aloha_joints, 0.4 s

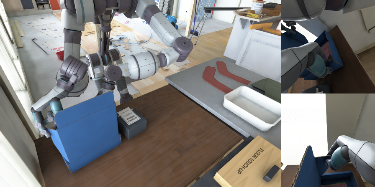R joints 31 18 13 122 -28 -108 88, 599 -542 230, 51 -18 -84, -28 -96 3, 0, tips 20 47 151, 25 69 154, 9 56 78. L joints 83 8 -98 106 34 -58 26, 483 -299 60, 24 5 -97, -20 98 0, 0, tips 22 -42 153, 25 -66 154, 9 -56 79. Torso joints 510. Base. Camera 1116 -518 736, -63 47 -61, 58 82 3
[1.447, 0.146, -1.710, 1.847, 0.590, -1.005, 0.454, 0.00, 0.022, -0.042, 0.153, 0.025, -0.066, 0.154, 0.009, -0.056, 0.079, 0.541, 0.312, 0.226, 2.135, -0.481, -1.880, 1.536, 0.00, 0.020, 0.047, 0.151, 0.025, 0.069, 0.154, 0.009, 0.056, 0.078, 0.510, 0.000, 0.000, 0.000]

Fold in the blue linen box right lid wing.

[1.445, 0.146, -1.712, 1.842, 0.587, -1.002, 0.453, 0.00, 0.026, -0.052, 0.150, 0.027, -0.056, 0.152, 0.009, -0.056, 0.078, 0.544, 0.288, 0.235, 2.141, -0.497, -1.867, 1.512, 0.00, 0.020, 0.048, 0.151, 0.025, 0.068, 0.154, 0.009, 0.056, 0.078, 0.509, 0.000, 0.000, 0.000]
